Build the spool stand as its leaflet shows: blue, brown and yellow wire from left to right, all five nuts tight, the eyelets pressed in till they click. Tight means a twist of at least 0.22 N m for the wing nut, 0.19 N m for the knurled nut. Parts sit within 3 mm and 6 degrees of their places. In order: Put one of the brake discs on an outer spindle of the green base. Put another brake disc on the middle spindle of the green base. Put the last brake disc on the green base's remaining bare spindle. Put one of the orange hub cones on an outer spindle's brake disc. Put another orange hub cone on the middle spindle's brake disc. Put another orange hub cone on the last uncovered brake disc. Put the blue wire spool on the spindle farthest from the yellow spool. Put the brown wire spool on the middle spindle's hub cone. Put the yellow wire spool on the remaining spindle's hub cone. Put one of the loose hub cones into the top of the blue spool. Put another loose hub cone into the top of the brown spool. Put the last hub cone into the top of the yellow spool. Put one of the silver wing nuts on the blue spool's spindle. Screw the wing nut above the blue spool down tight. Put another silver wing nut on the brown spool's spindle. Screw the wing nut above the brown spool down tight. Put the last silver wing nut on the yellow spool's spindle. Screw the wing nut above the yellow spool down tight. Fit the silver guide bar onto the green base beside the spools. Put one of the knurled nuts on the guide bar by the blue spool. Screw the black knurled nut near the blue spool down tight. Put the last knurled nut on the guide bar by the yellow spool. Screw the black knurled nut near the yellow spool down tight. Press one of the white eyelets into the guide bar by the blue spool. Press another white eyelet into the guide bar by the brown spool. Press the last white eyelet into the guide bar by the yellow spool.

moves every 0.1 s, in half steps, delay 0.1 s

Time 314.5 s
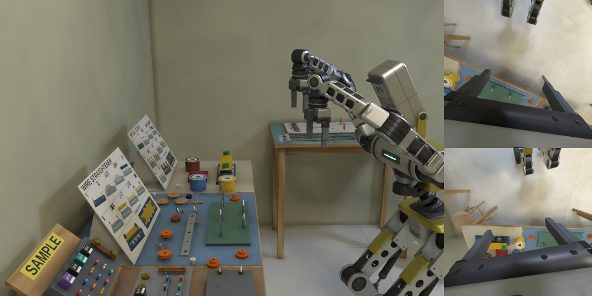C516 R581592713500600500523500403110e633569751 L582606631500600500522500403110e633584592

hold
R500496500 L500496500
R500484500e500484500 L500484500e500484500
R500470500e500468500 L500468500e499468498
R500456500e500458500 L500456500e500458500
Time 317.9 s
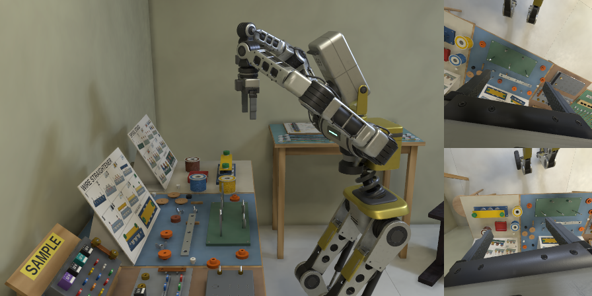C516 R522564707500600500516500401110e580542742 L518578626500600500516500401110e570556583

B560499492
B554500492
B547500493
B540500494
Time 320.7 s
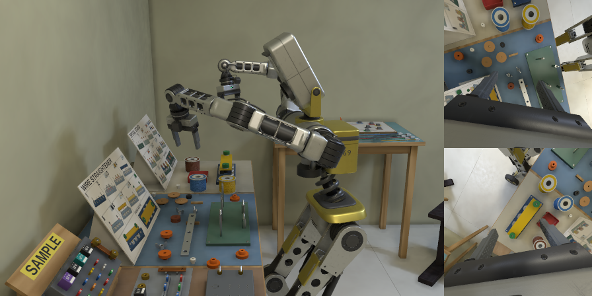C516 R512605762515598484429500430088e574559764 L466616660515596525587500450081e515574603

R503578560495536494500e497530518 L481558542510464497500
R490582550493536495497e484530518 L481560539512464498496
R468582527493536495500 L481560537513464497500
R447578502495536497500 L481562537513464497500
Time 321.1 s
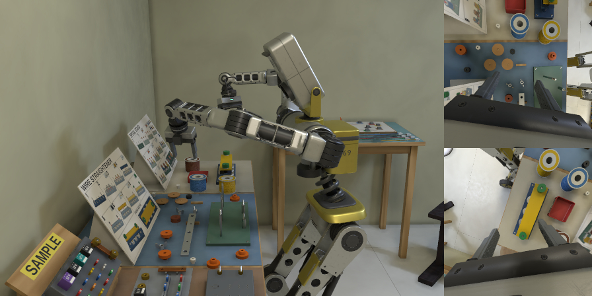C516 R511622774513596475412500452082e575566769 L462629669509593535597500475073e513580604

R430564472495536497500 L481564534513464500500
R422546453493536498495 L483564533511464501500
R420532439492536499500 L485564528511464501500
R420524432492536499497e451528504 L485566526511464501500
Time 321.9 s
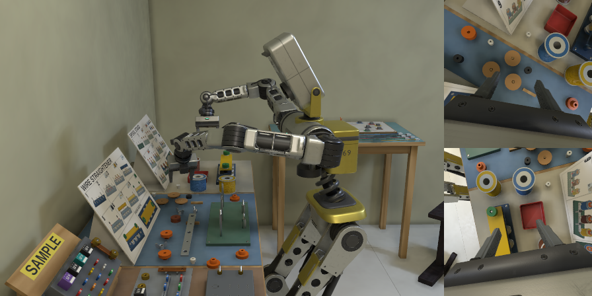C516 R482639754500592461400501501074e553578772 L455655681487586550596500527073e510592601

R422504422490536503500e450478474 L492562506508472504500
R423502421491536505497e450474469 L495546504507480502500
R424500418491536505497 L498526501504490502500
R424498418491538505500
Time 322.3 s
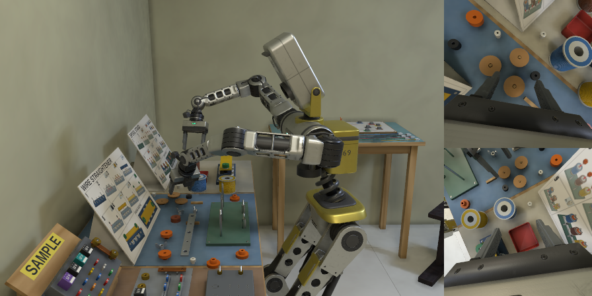C516 R463641735486589457405501531071e541573767 L454669682473582551588499547073e510595602

R425500419492538506500
R426500418492536506500
R426500418492536506500
R426502418492536506500
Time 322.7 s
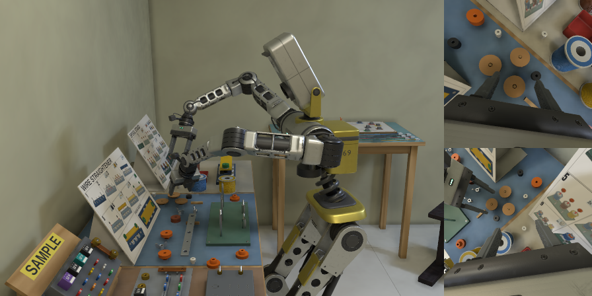C516 R447641719472586458418501557071e530569757 L454669682473582551588500547073e510595603

R429508421494534508500
R436514426494532508500e450492440
R455522446497524505500e461504457
R476526471498516504500e475510476
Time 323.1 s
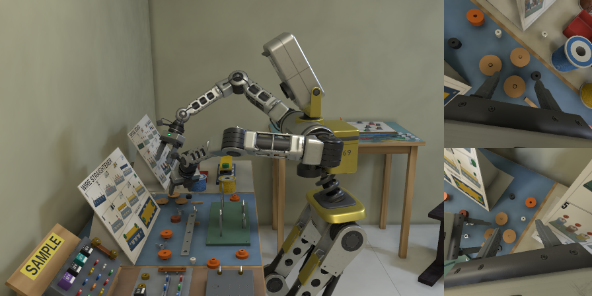C516 R433644703458583463434500575071e518566745 L454669682473582551588500547073e510595603

R490518488
hold
hold
hold
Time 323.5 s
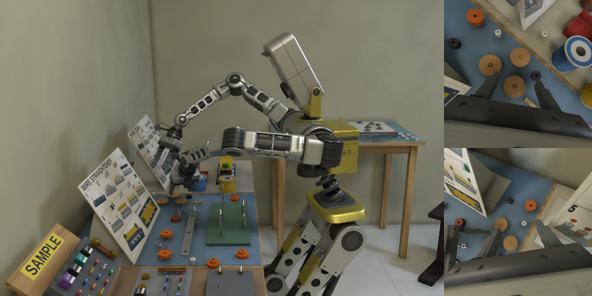C516 R431647701455582465438500578071e515567741 L454669682473582551588500547073e510595603

L502514493
L504526489
L504532492
L500530497
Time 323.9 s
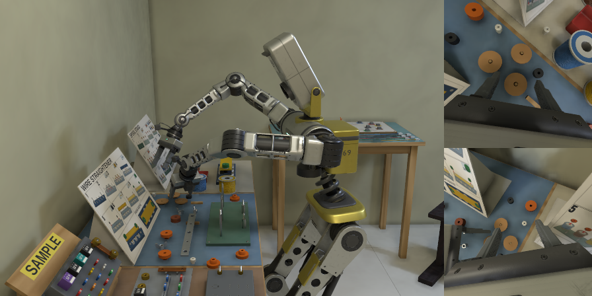C516 R431647701455582464438500578071e515567741 L454673681473582551588500547073e509596602

L499528498e500522500
L500524500e500520503
L500512500e500510500
Le498506501
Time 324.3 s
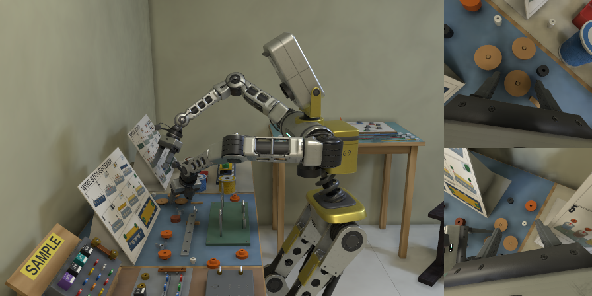C516 R431647701455582464438500578071e515567741 L454679680473582551588500547073e509600602

L499498498498498501500
L500500500500498500472
L500498500500500500500
hold
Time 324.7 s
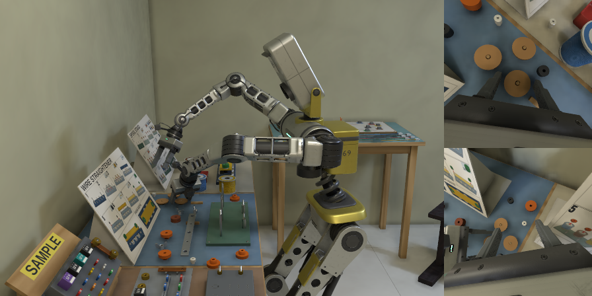C516 R431647701455582464438500578071e515567741 L454678681472582551588500548068e509600602

hold
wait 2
L502476496500500500490
L507452486
L519440461
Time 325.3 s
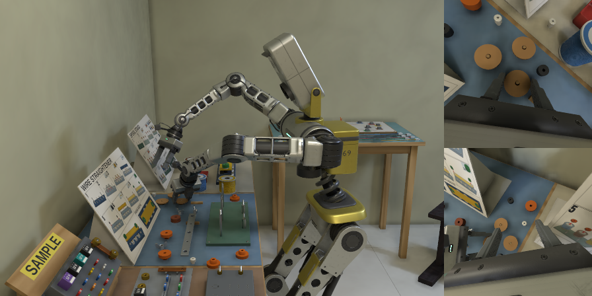C516 R431647701455582464438500578071e515567741 L454678680473582551588500548053e509599602

L533442436
L541448421
L546454415
L548462411
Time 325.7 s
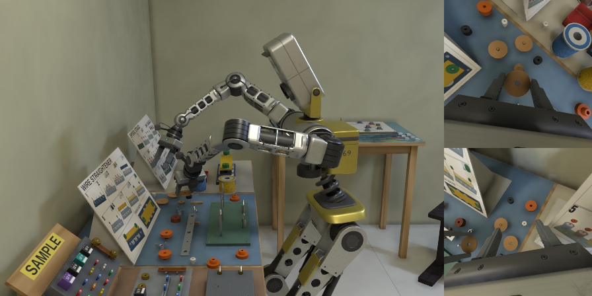C516 R431647701455582464438500578071e515567741 L460664668472582551588500548053e511583589

L548466408
L548470408
L548470408
L548474408
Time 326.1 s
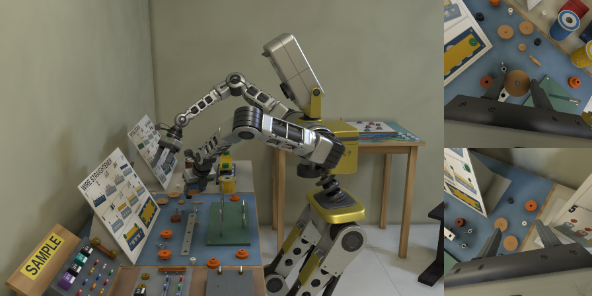C516 R431647701455582464438500578071e515567741 L471656648472582551588500548053e519571571

L550476406
L550478406e567520390
L550480406e575550380
L547484403e586566384
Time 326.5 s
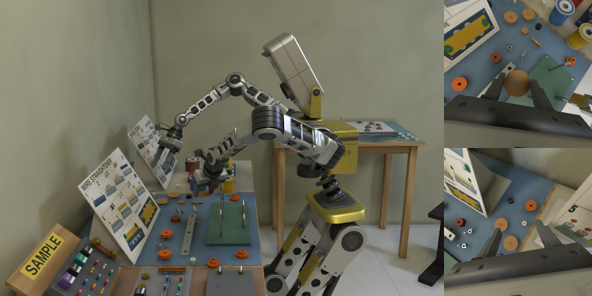C516 R431647701455582464438500578071e515567741 L481651629472582551588500548053e532569550

L548486405e594572401
L548492408e600572417
L542498416e592554442
L528510440
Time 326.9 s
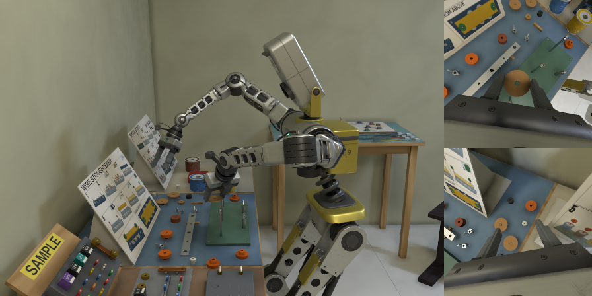C516 R431647701455582464438500578071e515567741 L490647611472582551588500548053e553584528

R500500500 L516518469
L505518488
hold
hold
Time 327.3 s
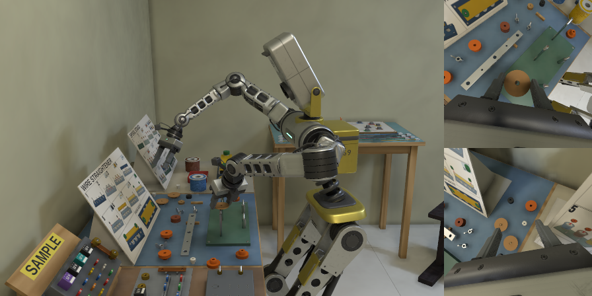C516 R431647701455582464438500578071e515567741 L496650600473582551588500548053e561589523

hold
L498506501
L496512501
L496516501e493514501
L498518501e496518498
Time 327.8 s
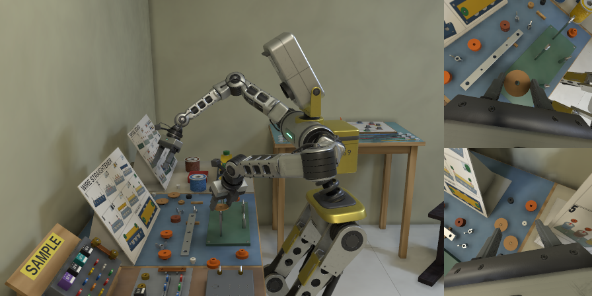C516 R431647701455582464438500578071e515567741 L496651600473582550588500548053e561589524

L500522500
L500526500
L500544500
L500564500
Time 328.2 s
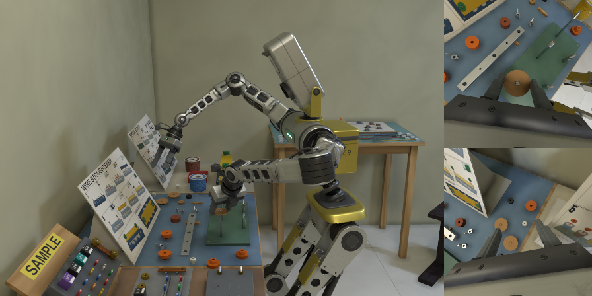C516 R431647701455582464438500578071e515567741 L495656600473582551588500548053e559592523

L500576500e481536505
L500576500
L500564500
L500546500
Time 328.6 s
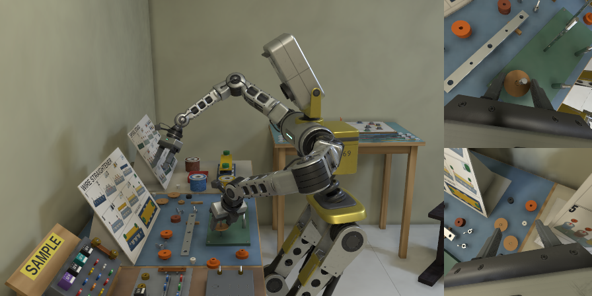C516 R431647701455582465438500578071e515568741 L495671601473582551588500548053e556598524

L500524500
hold
L502508499
hold
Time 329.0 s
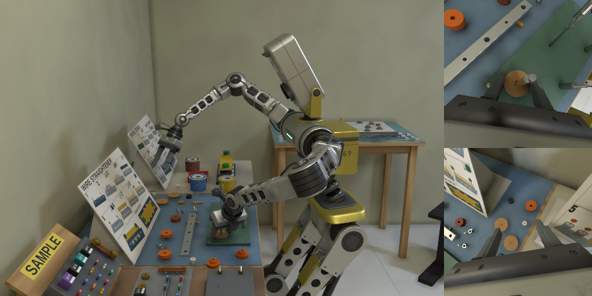C516 R431647701455582464438500578071e515567741 L495676601472582551588500548053e554600525

L500500500500500500500
hold
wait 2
L500500500500500500515
hold
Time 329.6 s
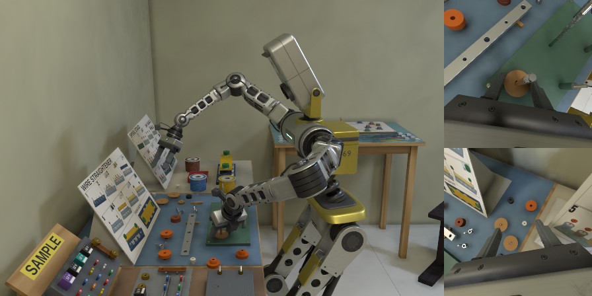C516 R431647701455582464438500578071e515568741 L495676601472581551588500548053e554600525

hold
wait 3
R504478502
R515456506e525484518
R541454515
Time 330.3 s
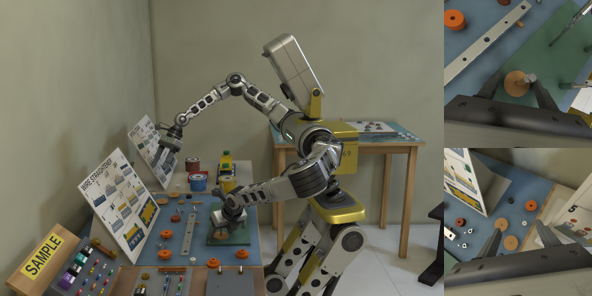C516 R431645701455582464438500578071e516567742 L495676601472581551588500548068e554600525

R566468526
R585482533
R596494537
R600504539
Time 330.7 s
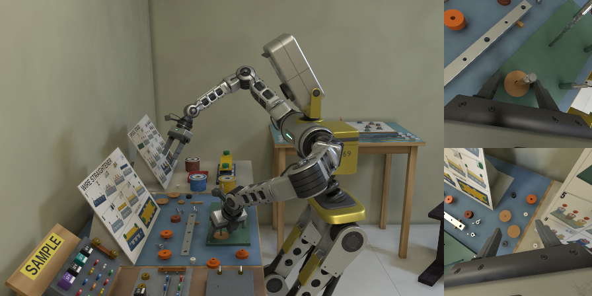C516 R444638706455582465438500578071e529560750 L495676601472581551588500548068e554600525

R600510539
R599514537
R599516537
R600516539
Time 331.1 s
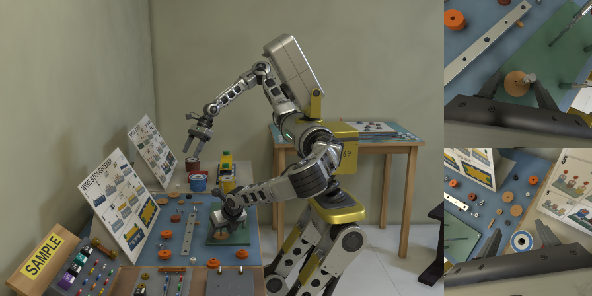C516 R465639714455582464438500578071e547557759 L495676601472581551588500548068e554600525

R600518539
R599520537
R595520535
R578518531
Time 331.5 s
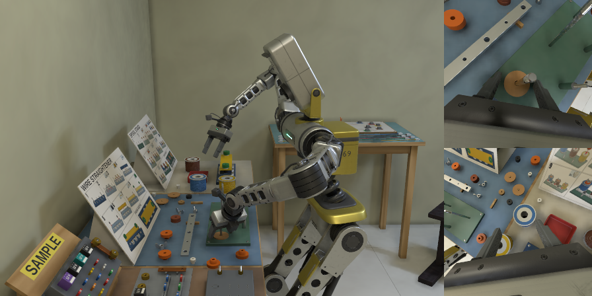C516 R487643722455582464438500578071e568559764 L495676601472581551588500548068e554600525

R559514524
R533510514
hold
hold
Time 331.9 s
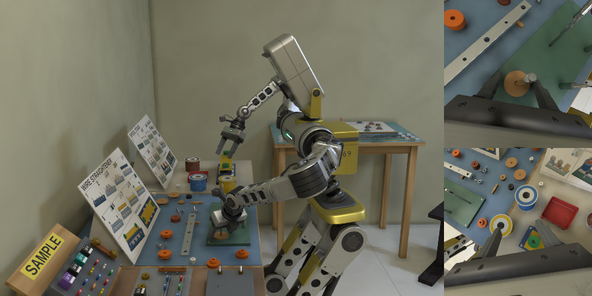C516 R499645727455582464438500578071e582560764 L495676601472581551588500548068e554600525

hold
hold
Re505508506
Re513524515
